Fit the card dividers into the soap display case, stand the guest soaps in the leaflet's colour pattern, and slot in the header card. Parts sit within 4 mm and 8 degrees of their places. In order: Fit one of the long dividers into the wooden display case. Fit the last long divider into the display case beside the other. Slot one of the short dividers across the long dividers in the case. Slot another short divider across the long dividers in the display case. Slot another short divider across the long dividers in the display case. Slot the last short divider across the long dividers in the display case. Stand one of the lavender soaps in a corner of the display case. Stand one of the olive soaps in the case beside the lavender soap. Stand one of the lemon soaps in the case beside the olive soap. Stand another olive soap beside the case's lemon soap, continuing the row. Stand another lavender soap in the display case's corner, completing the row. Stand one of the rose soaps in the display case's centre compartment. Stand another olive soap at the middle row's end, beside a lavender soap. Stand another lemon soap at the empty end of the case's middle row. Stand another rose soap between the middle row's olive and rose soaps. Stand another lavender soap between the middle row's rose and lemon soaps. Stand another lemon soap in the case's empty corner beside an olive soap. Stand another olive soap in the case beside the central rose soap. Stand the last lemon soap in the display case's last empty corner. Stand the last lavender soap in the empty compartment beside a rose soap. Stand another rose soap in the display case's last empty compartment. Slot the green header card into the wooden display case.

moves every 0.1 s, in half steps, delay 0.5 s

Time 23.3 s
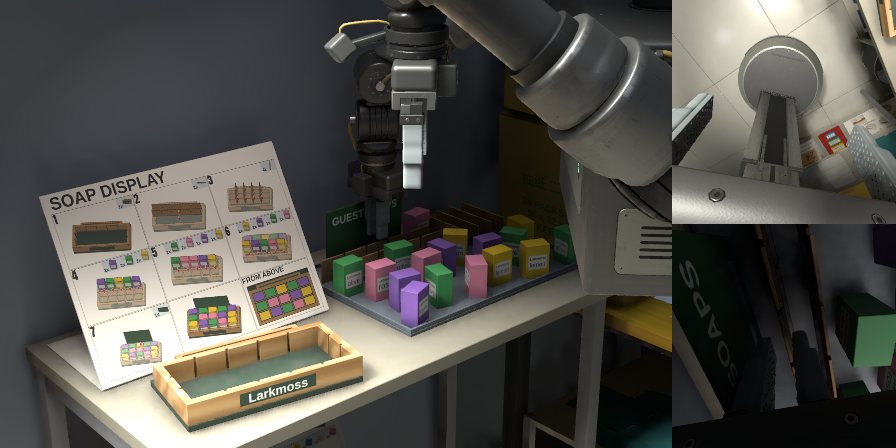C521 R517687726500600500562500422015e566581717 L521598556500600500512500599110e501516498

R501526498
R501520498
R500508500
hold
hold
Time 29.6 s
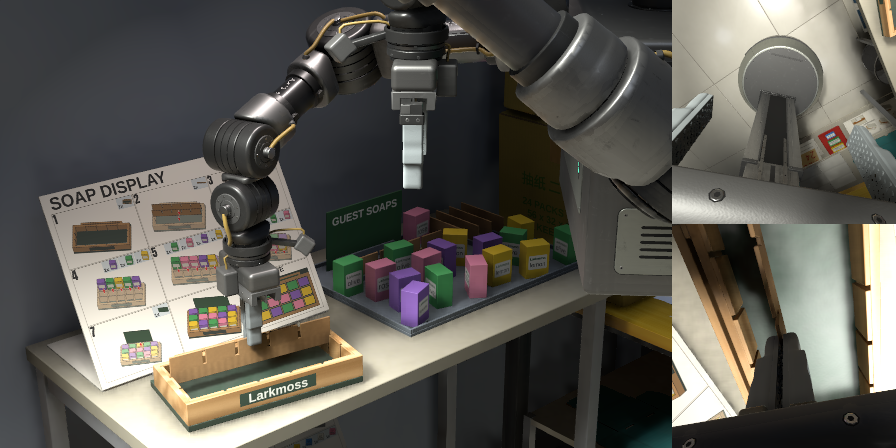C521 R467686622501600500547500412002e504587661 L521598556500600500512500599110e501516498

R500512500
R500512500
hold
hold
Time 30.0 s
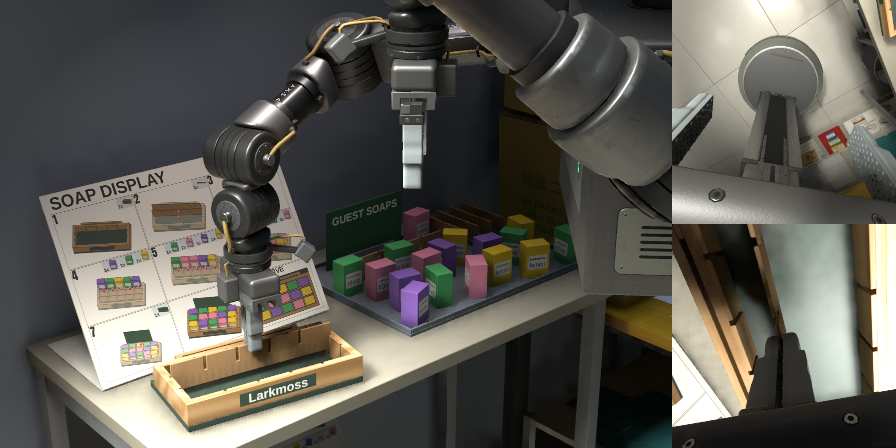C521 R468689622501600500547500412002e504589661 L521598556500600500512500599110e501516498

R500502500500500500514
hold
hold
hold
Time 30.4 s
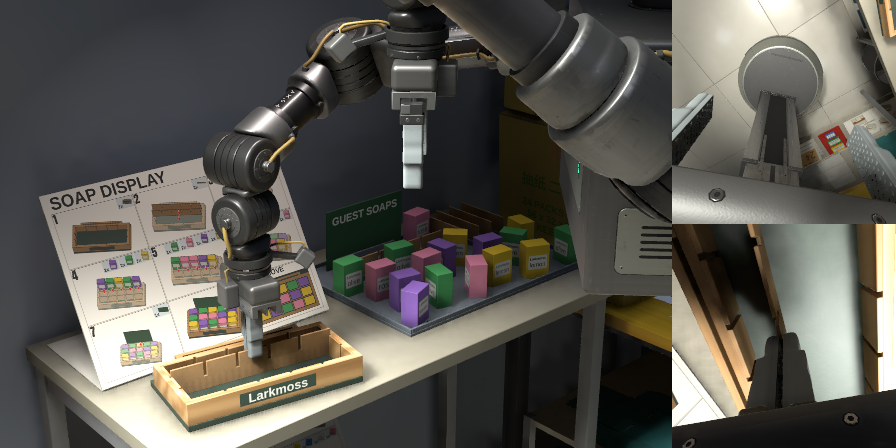C521 R467691622501600500547500412002e504591660 L521598556500600500512500599110e501516498

hold
R500490500
R500476500
R506462507
R515454520
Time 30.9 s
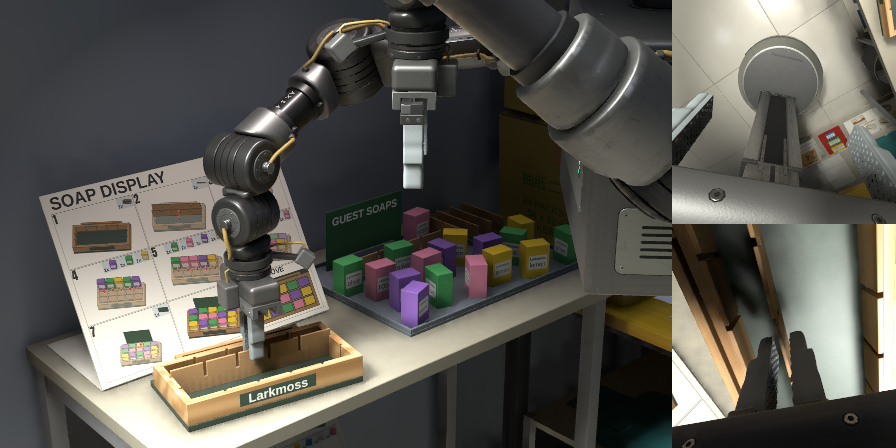C521 R467691622501600500547500412016e504591660 L521598556500600500512500599110e501516498

R531456548e523464559
R548466576500498500500e537464581
R564480603500496500500
R573490616500494500500
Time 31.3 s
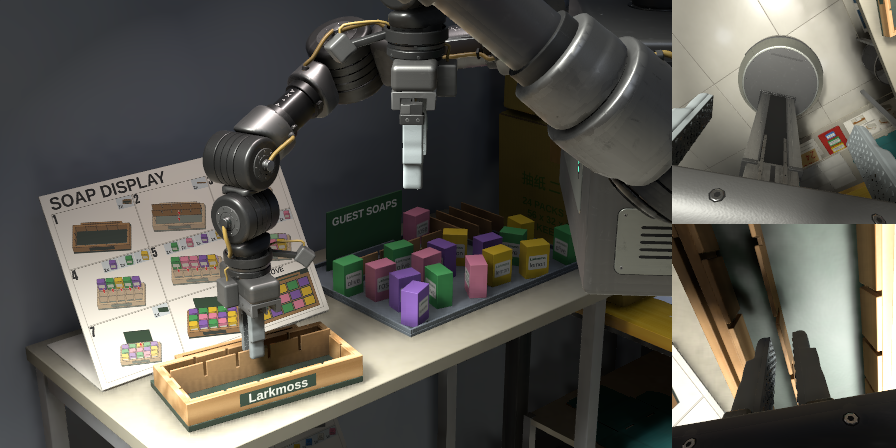C521 R467689622501600500547500412016e504590660 L521598556500600500512500599110e501516498

R575498622500494500500
R578504621500494500500
R576506620501494498500e594490595
R577504618499494497500e597488585 Le499498502
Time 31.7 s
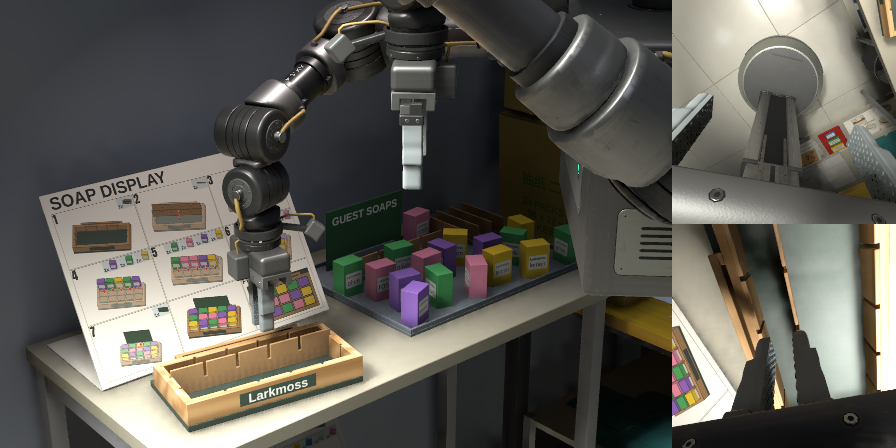C521 R474681632500600500548500412016e510582676 L521599556500600500512500599110e501516497

R576504620500494500500e604488580
R576502620500492500500
R576506620
R576504620500494500500
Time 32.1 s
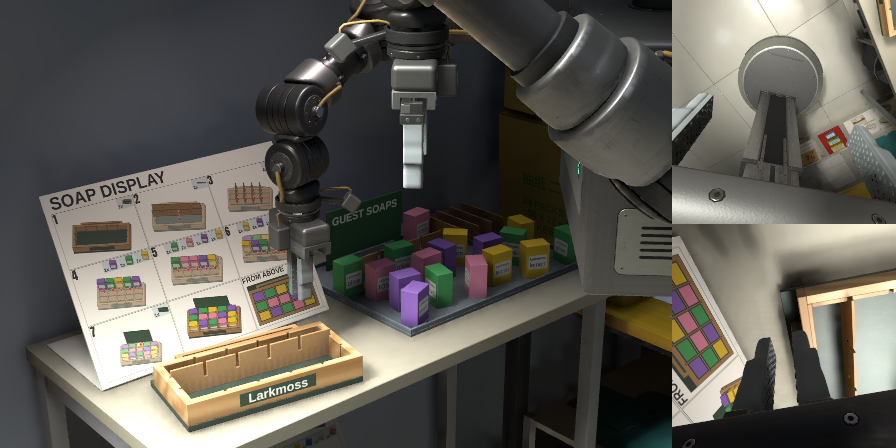C521 R488681655500600500552500414016e527581696 L521598556500600500512500599110e501516497

R575506622500494500500
R576504620500492500500e600494536
R575504622
R573506621502494501500
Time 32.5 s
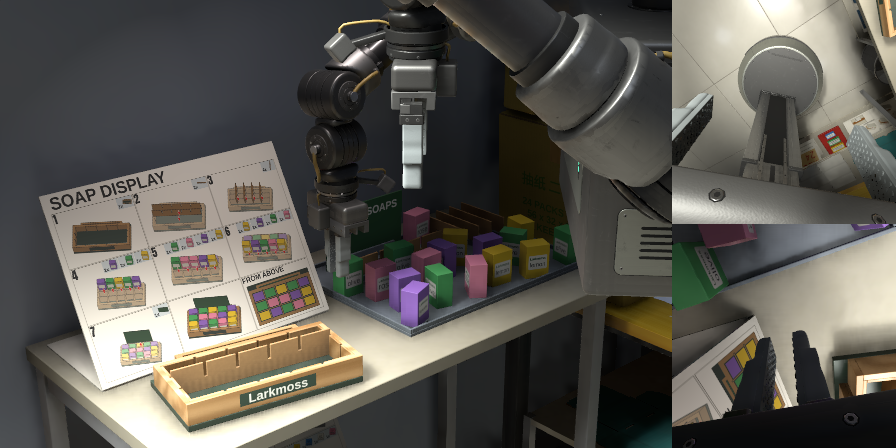C521 R503681679500600500556500417016e548580710 L521599556500600500512500599110e501516497

R570510615502494501500
R564512603
R551516579
R533520551501498498500
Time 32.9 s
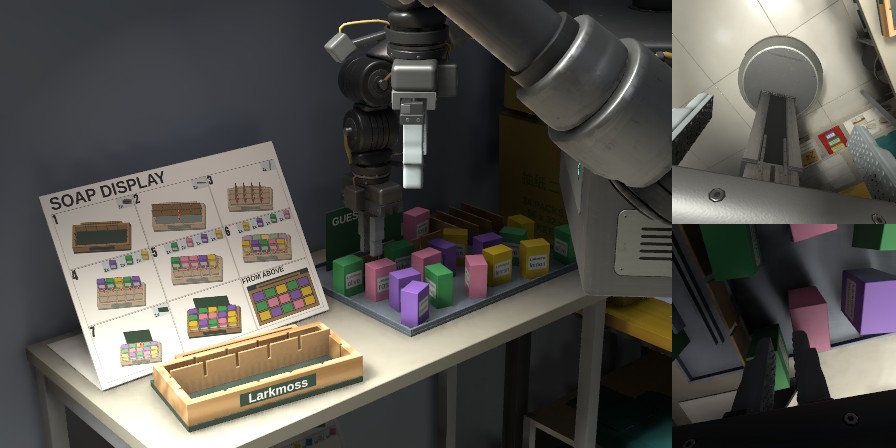C521 R515682699500600499559500419016e564579717 L521598556500600500512500599110e501516497

R513516524
R505508509
R500502500502500501500
hold
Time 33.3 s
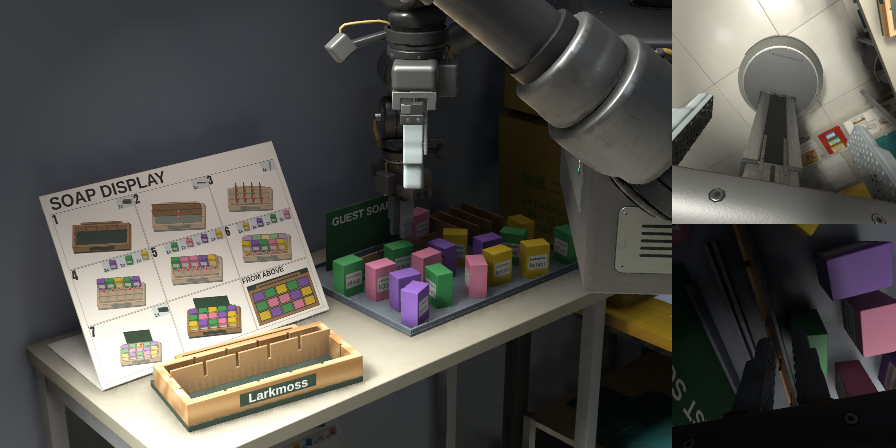C521 R529684721499600499562500421016e580579720 L521598556500600500512500599110e501516498

hold
R496502500
R492508498
R492516498
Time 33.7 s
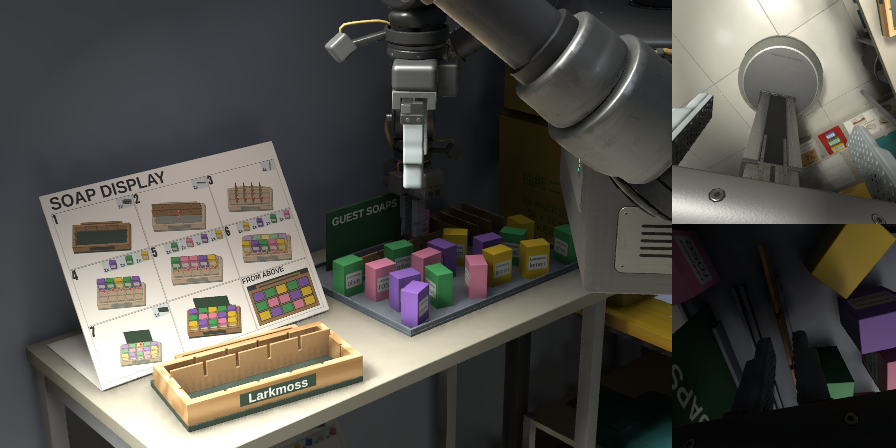C521 R533687728500600500562499422016e582580720 L521598556500600500512500599110e501515498

R496520498
R500520500
R500518500
R500510500
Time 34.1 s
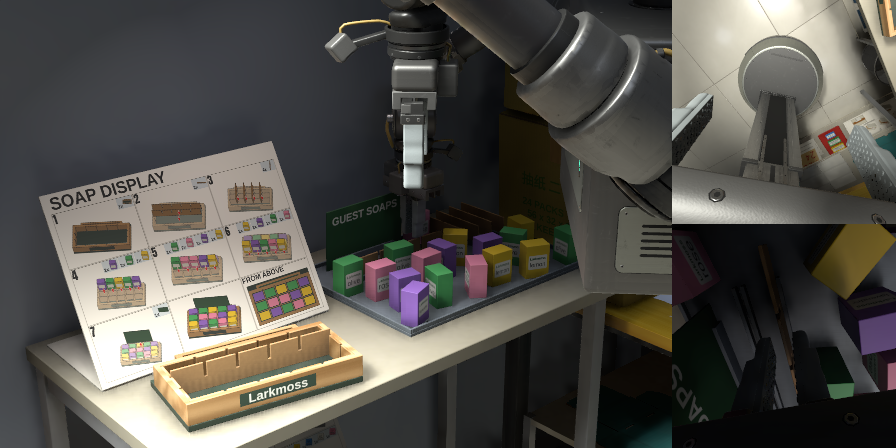C521 R533687728500600500562500422016e582580720 L521598556500600500512500599110e501515498

hold
hold
R500500500500500500484
hold
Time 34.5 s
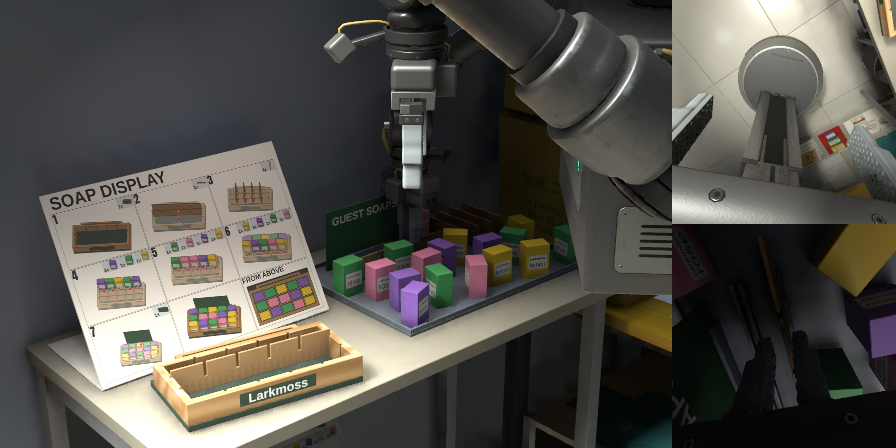C521 R532691728500600500562500422016e579582720 L521598556500600500512500599110e501515498

hold
hold
hold
hold
hold
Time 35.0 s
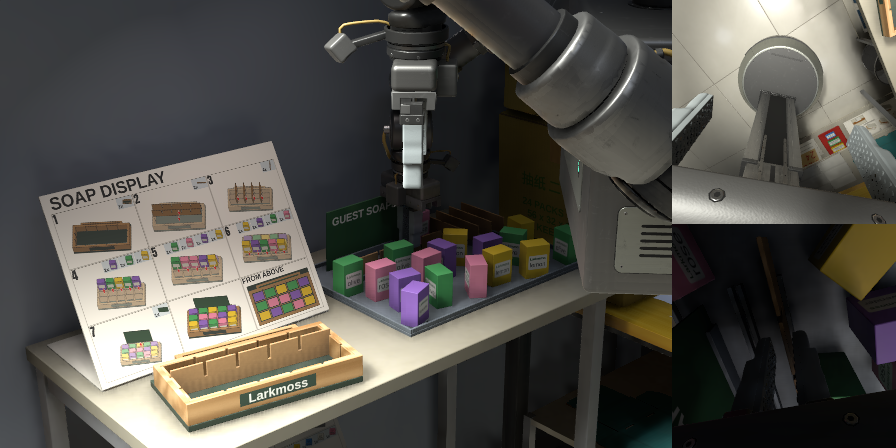C521 R532692728500600500562500422016e578582720 L521598556500600500512500599110e501515498

hold
R499498502
R499488502
R499472502
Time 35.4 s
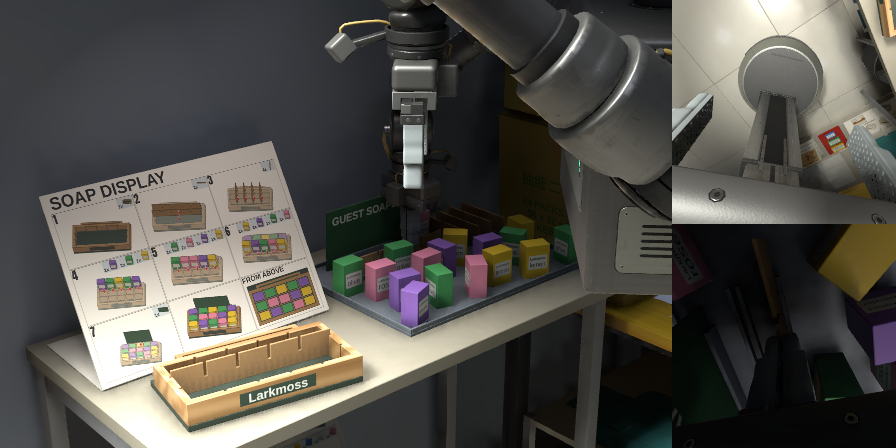C521 R532692728500600500562500422002e578582720 L521598556500600500512500599110e501515498

R497448501
R496428498
R497414492
R492410483
R482422458498502499500
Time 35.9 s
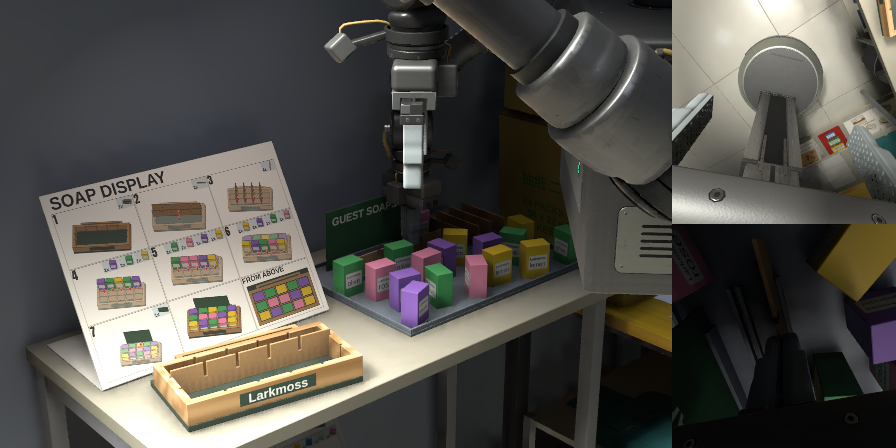C521 R532691728500600500562500422002e579582720 L521598556500600500512500599110e501515498

R470440433
R453466398499504497500
R442486375501506498500
R437502362500508500500
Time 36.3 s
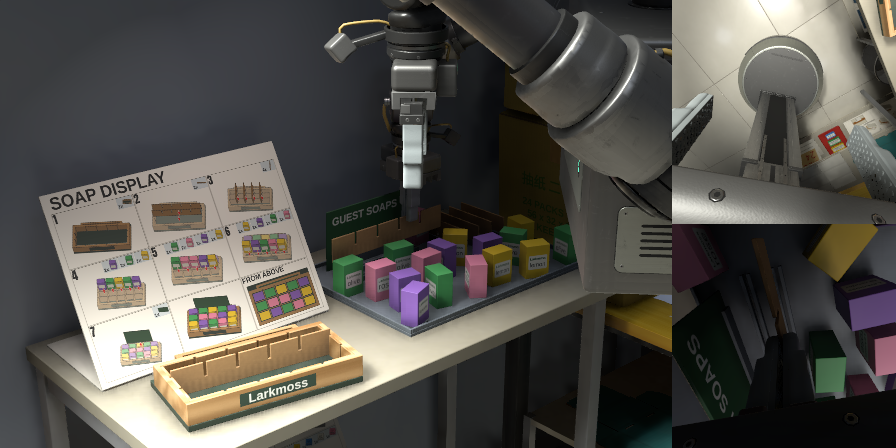C521 R531675727499600500562501422002e586578720 L521598556500600500512500599110e501515498

R438510360497506501500e395496479 Le500502500
R439512363497506501500e387496473
R439512363498506499500e375498461
R438514360498508499500e372508448
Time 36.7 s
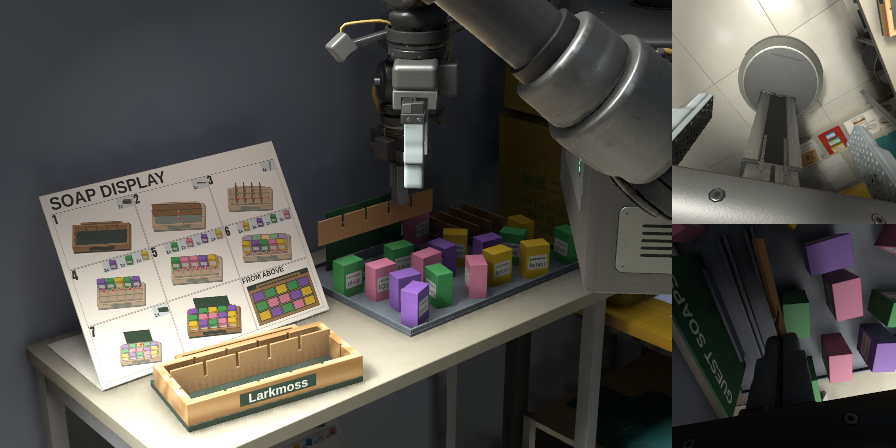C521 R525667713500600500561500420002e583576720 L521598556500600500512500599110e501515498

R437514362500508500500e372510438
R437514362500508500500e371512426
R437514362500506500500e378512416 Le500498500
R439514363498506499500e385516406
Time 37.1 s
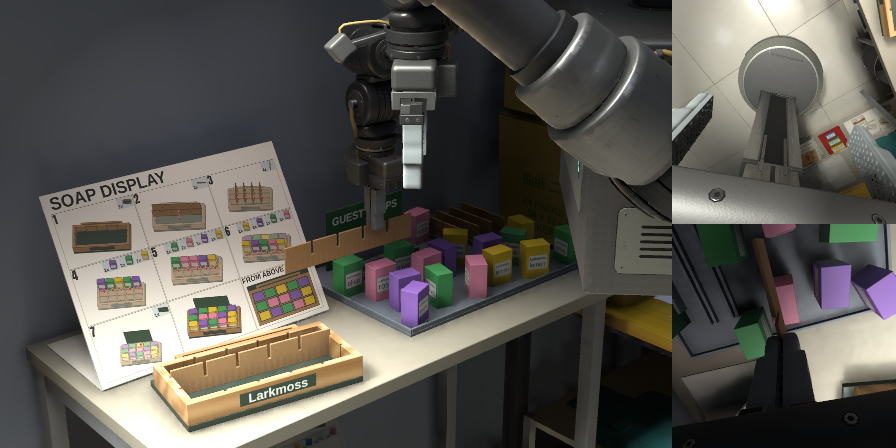C521 R513669687500600501557501418002e564576717 L521598556500600500512500599110e501516498

R437512362497506501500e393514399
R440518365499508502500
R441520373
R450522390500504500500
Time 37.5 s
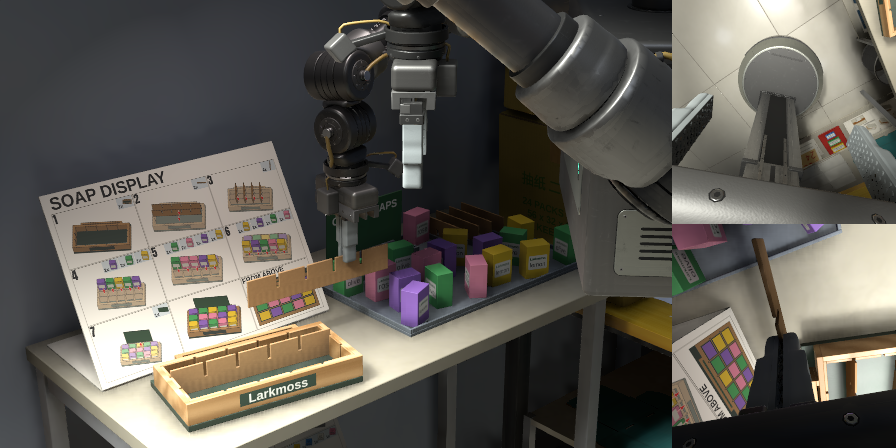C521 R501672661500600501553501415002e539577705 L521599556500600500512500599110e501516498

R463524419
R478524452499502502500
R491522478
R496514494
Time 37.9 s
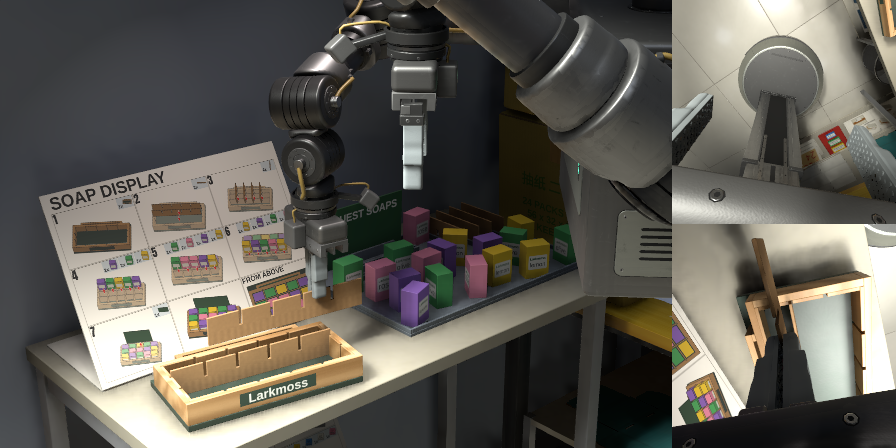C521 R488675631500600500548500412002e513582680 L521598556500600500512500599110e502516497

hold
hold
hold
hold
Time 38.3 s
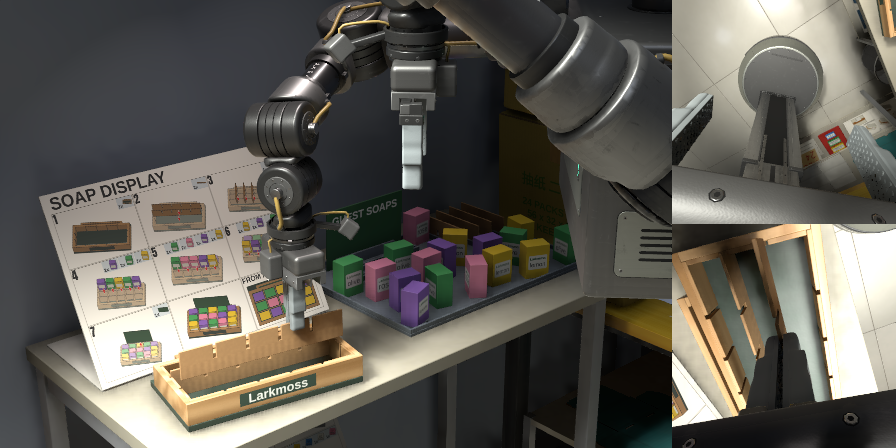C521 R483680620500600500547500412002e507585670 L521598556500600500512500599110e502516497

R501502503
hold
R501502503
R500502500
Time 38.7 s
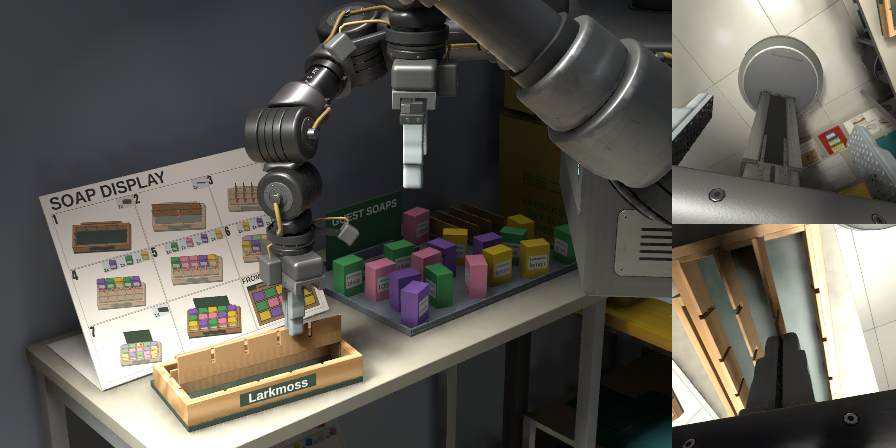C521 R483681619500600500547500412002e507587669 L521598556500600500512500599110e502516497

R500506500
R500510500
R500512500
R500512500
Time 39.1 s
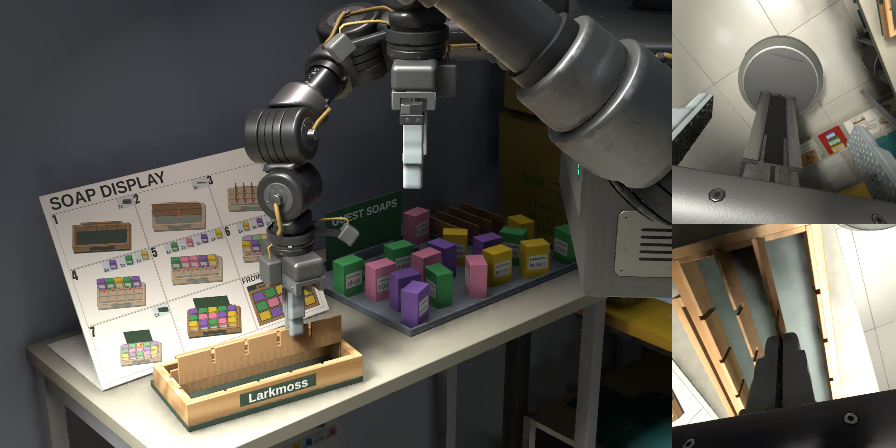C521 R483681620500600500547500412002e507587669 L521598556500600500512500599110e502516497

R500512500
R502512501
R502512501
R500512500
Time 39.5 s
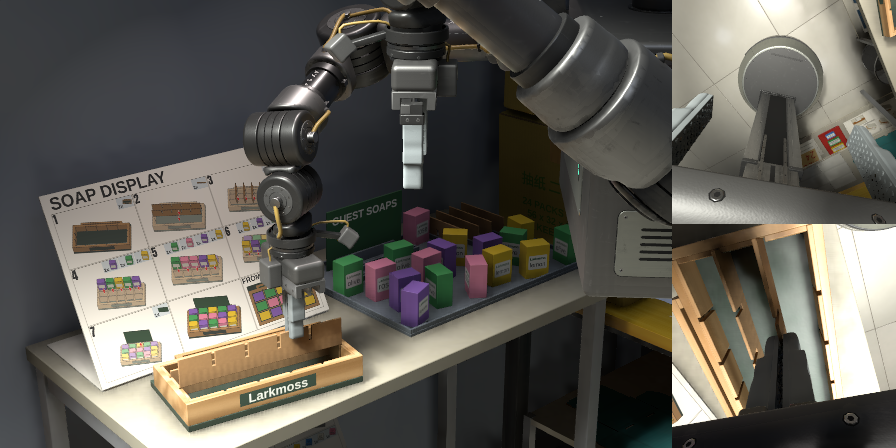C521 R483682620500600500547500412002e507587669 L521598556500600500512500599110e502516497

R500512500
R500512500
R500512500
R500512500e498500495
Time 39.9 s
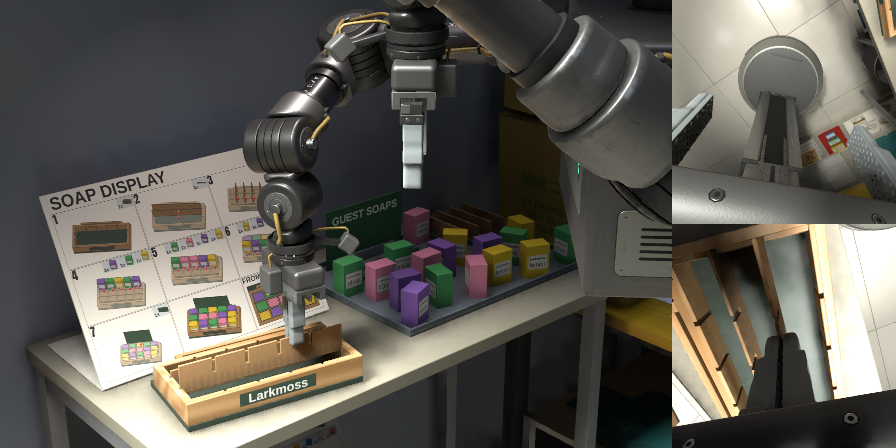C521 R483685620500600500547500412002e507590669 L521598556500600500512500599110e502516497

R500512500
R500512500
R500514500
R500510500
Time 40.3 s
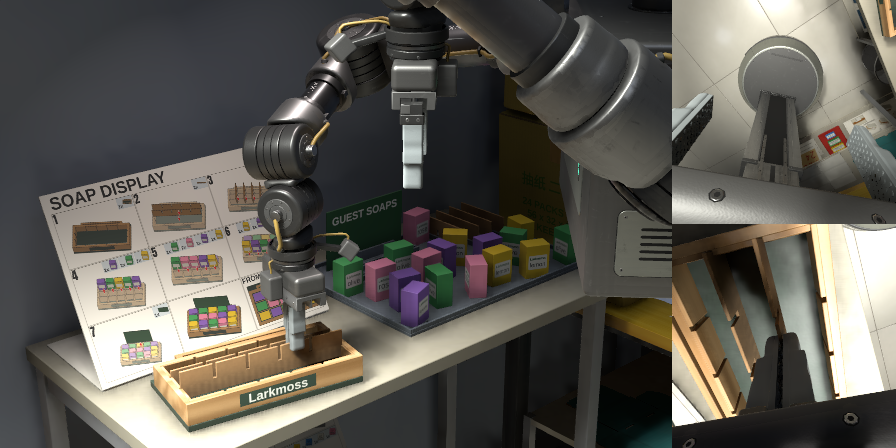C521 R483687620500600500547500412002e507591669 L521598556500600500512500599110e502516497

hold
hold
R500500500500500500518
hold
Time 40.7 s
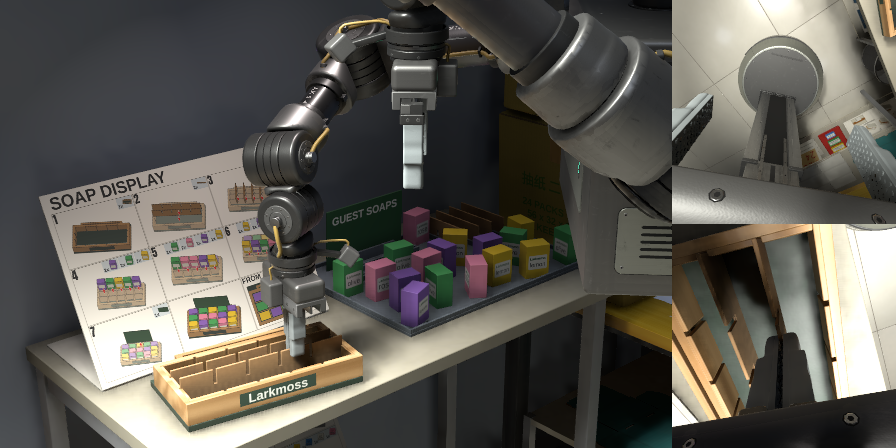C521 R483690620500600500547500412002e507591668 L521599556500600500512500599110e501516498

hold
hold
hold
R501490498
R501476498
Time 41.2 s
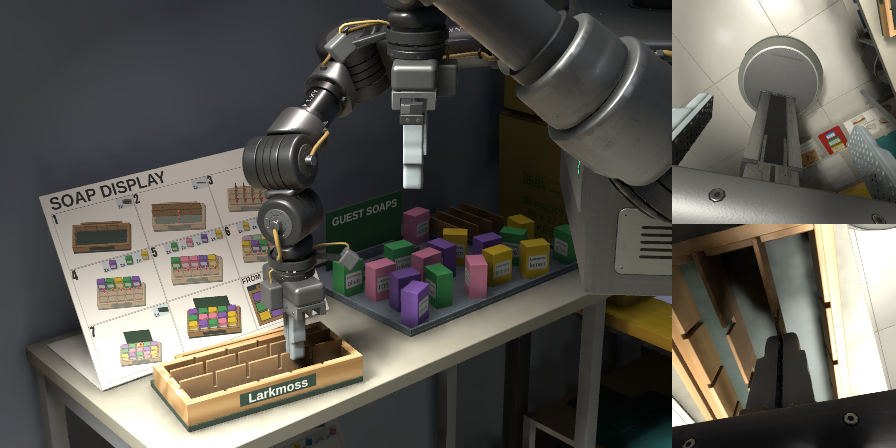C521 R483691620500600500547500412002e507592668 L521598556500600500512500599110e501516498

R502454505
R508436517
R522432542500494500500
R537444571500486500500
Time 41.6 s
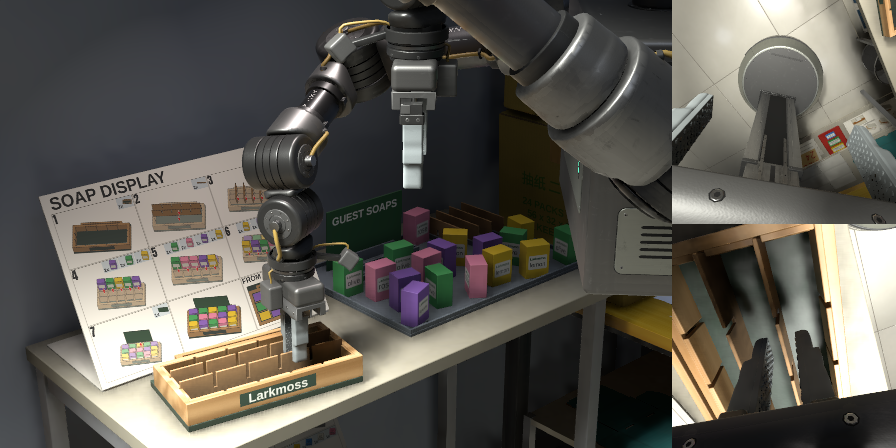C521 R483690620500600500547500412020e507592668 L521598556500600500512500599110e501516498

R552464602501472498500
R562482622501460498500e579472606
R568498632501450498500e593478608
R568506634500448500500e605488605
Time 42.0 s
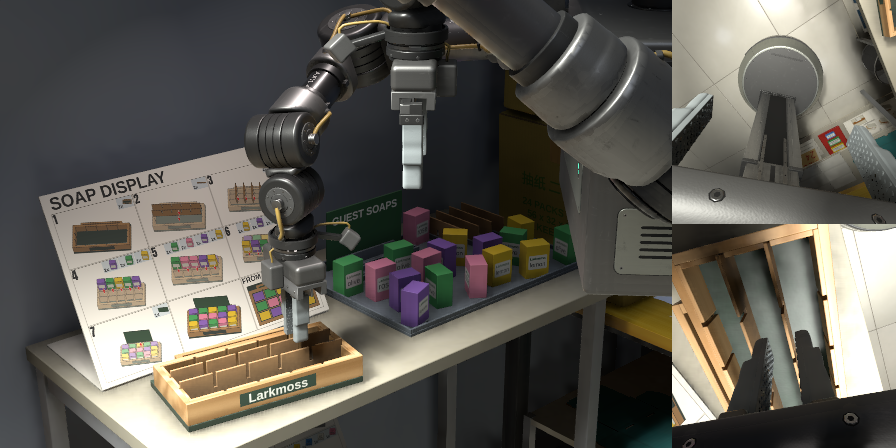C521 R484681622500600500547500412020e508588670 L521598556500600500512500599110e501516498

R568510634500446500500e610494594
R568508634500448500500e616494583
R566508633500448500500
R568508634500446500500
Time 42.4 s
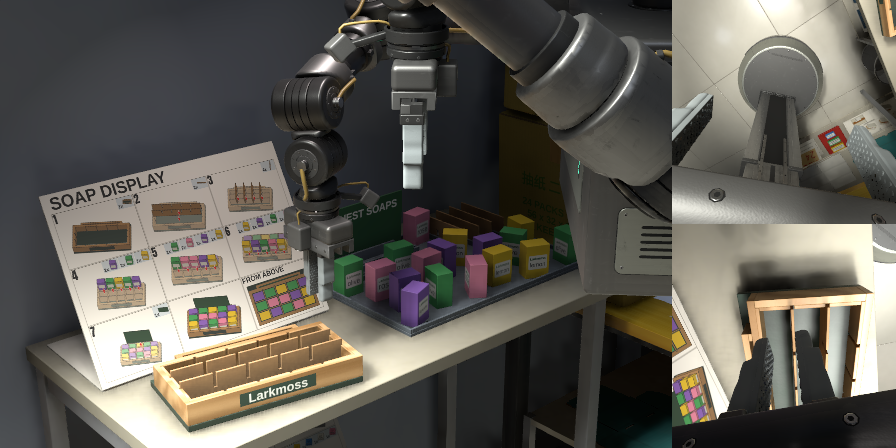C521 R493675641500600500564500423020e518581686 L521598556500600500512500599110e501516498

R568512636502446501500
R568510634502446501500
R568508634502446501500
R568508634503446499500
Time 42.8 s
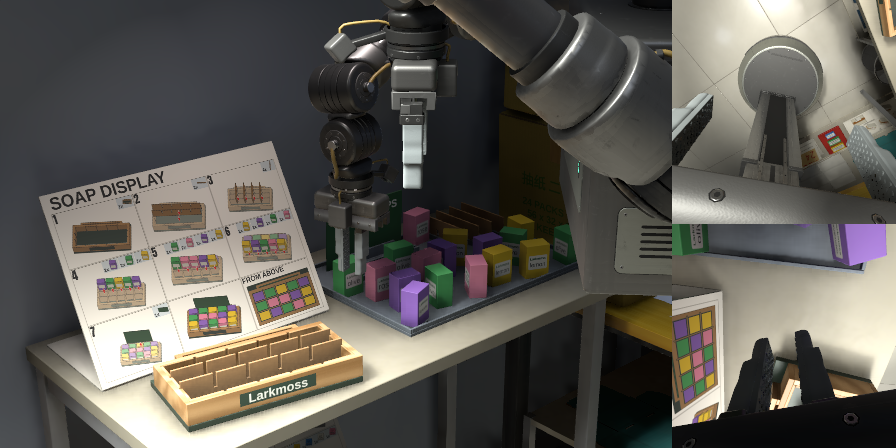C521 R508677670500600500589500454020e545579709 L521598556500600500512500599110e501515498

R568508634503446499500
R566510633500446500500
R567508635500446500500
R568508636502446501500
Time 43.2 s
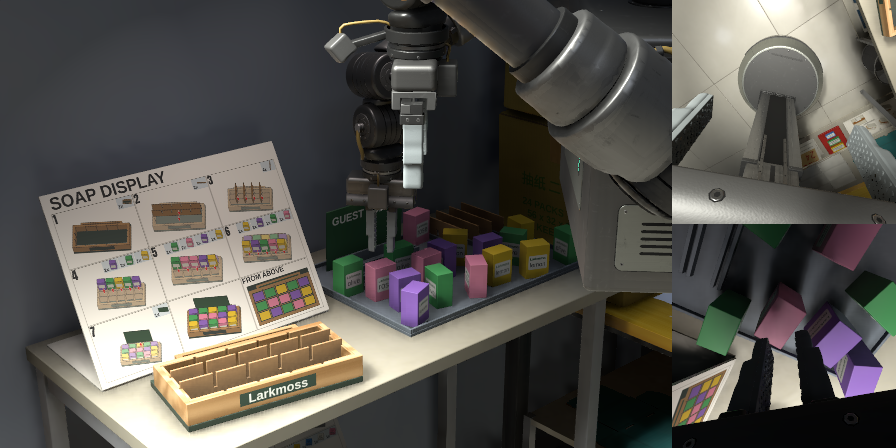C521 R519679693500600500599500483020e563579717 L521598556500600500512500599110e501515498

R568508634503446499500
R567510635503446499500
R563512629502452501500
R559516619502464501500
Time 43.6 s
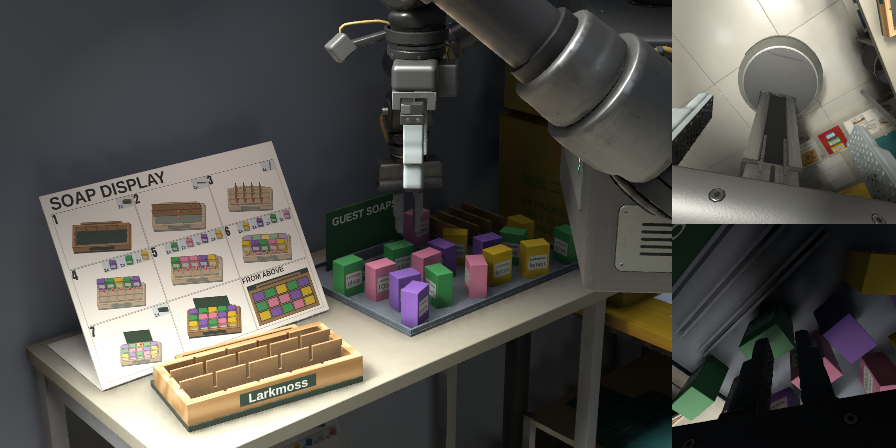C521 R532680719500600499598500519020e582579720 L521598556500600500512500599110e501515498

R545520592502478501500
R529522560503488499500
R512518530
hold
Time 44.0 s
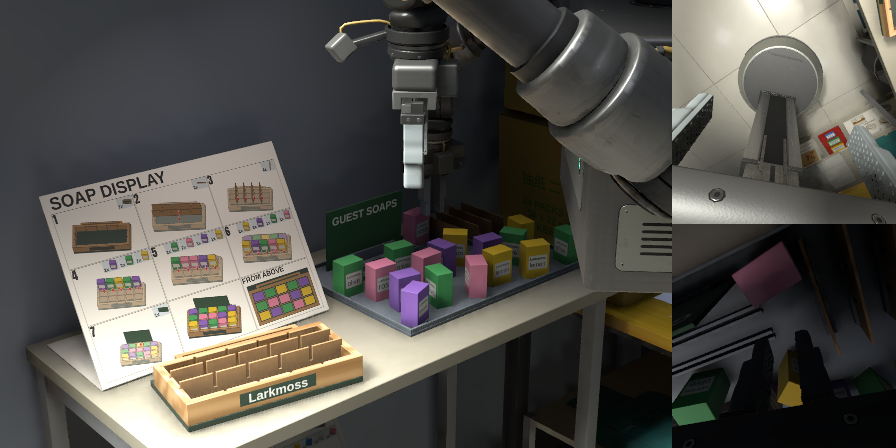C521 R545682744500600499586500551020e590579721 L521598556500600500512500599110e501515498

hold
hold
hold
R493506501
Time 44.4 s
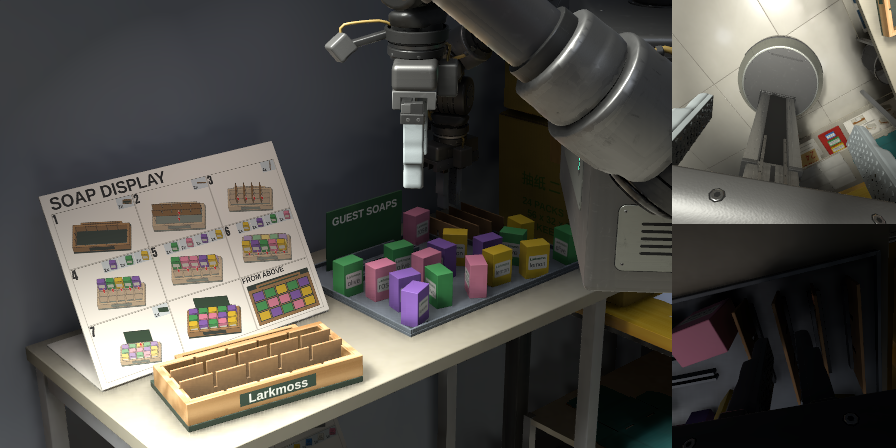C521 R553687761500600500578500563020e586582720 L521598556500600500512500599110e501515498

R488512501500502500500
R488520501
R494526499
R498528499
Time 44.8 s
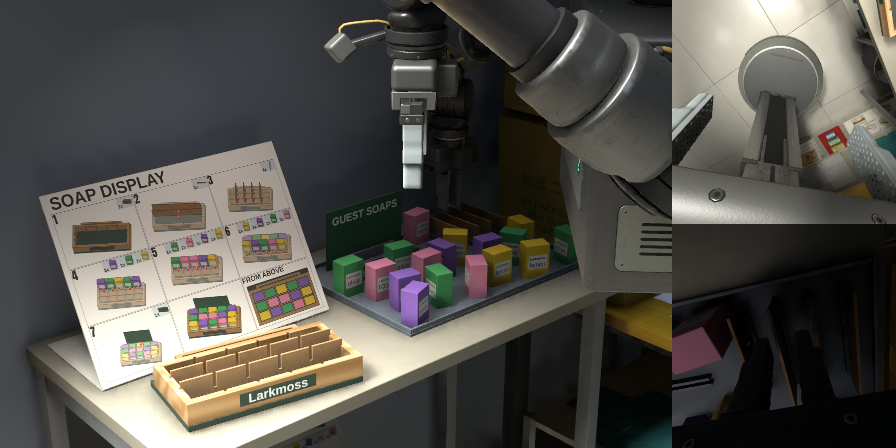C521 R553687761500600500578500563020e586582720 L521598556500600500512500599110e501515498

R501526498
R502516501
hold
hold
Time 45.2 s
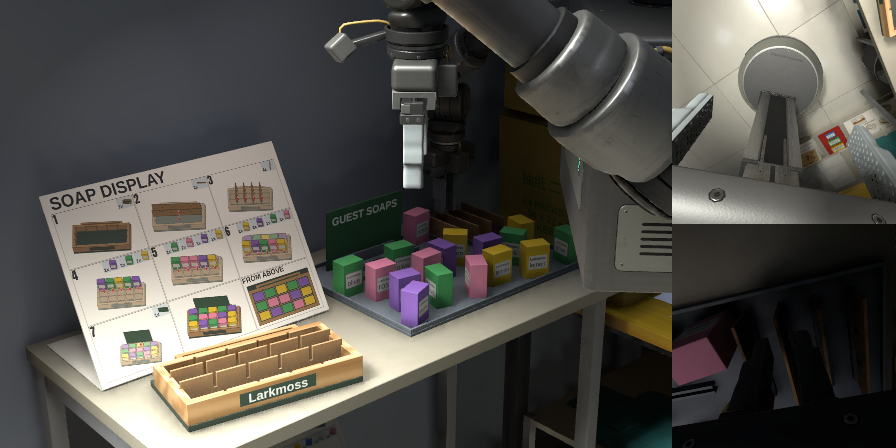C521 R551690761500600500579500562020e582584720 L521598556500600500512500599110e501515498

hold
hold
R500498500500500500480
hold
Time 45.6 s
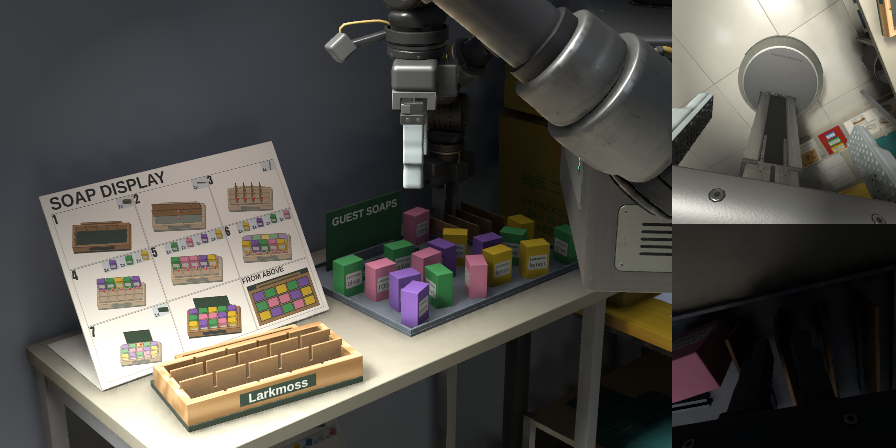C521 R551694761500600500579500562020e581586719 L521598556500600500512500599110e501515498

hold
R501500498
hold
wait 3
R500498500
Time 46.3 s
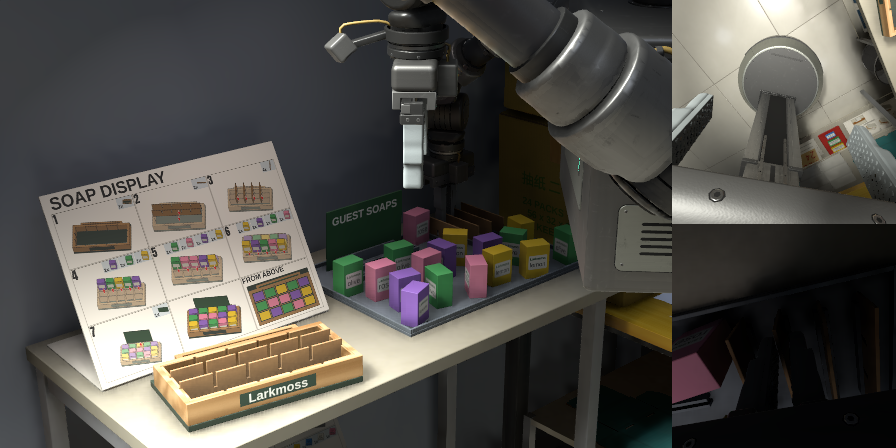C521 R551694761500600500579500562002e581586719 L521598556500600500512500599110e501515498

R500488500
R500476500
R500456500
R499440497
R493434486
R487440472
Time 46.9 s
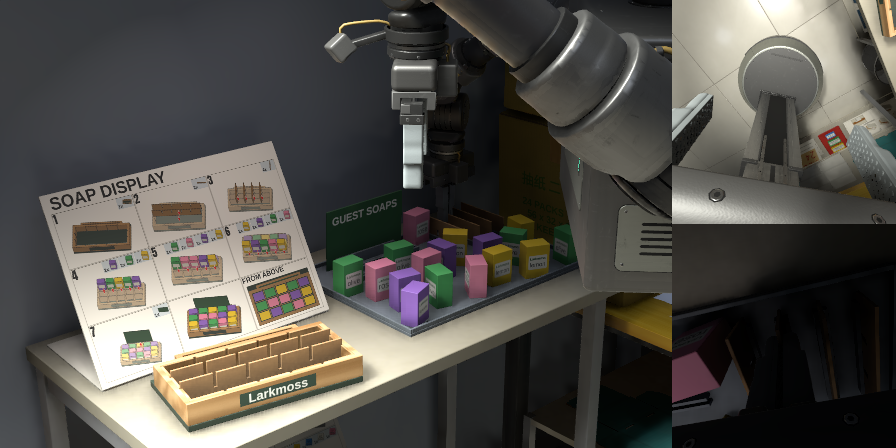C521 R551693761500600500579500562002e581586720 L521598556500600500512500599110e501515498

R468452441
R451464411498502499500
R437478384498504499500
R434488374
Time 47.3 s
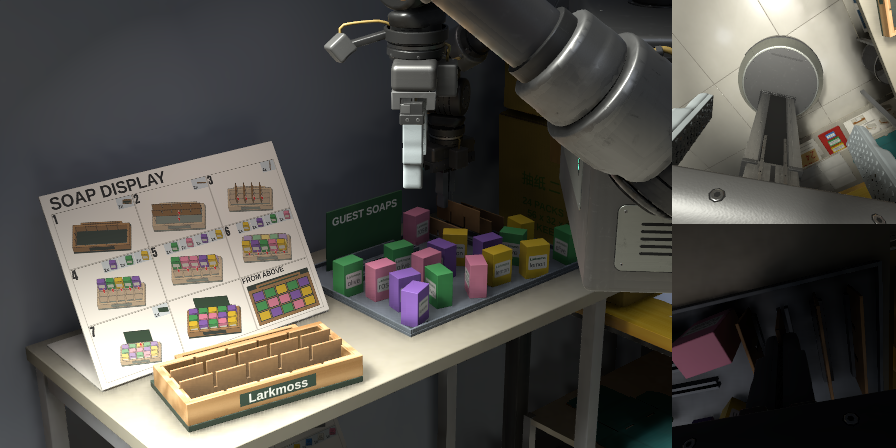C521 R551685761500600501579500562002e585582720 L521598556500600500512500599110e501515498

R430498367497504501500
R428500367497504501500
R428502367497506501500e437498497 Le500502500
R427500368e423494495
